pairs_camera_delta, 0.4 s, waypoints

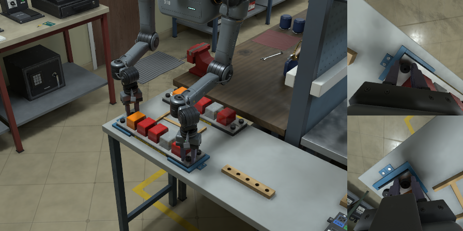R -197 -9 1996, 1 83 56, 92 -22 31, 32. L 61 176 1720, 1 83 56, -96 -15 25, 33. Base. Camera 1154, -1 -83 -56

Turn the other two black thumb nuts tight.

R: position x=+0 y=+0 z=+0 rotation rx=-0.1 ry=+0.1 rz=-0.1 grip=-14 | L: position x=+0 y=+0 z=+0 rotation rx=-0.2 ry=+0.0 rz=-0.1 grip=-15 | base forward=+0 left=+0 turn_left=+0.0
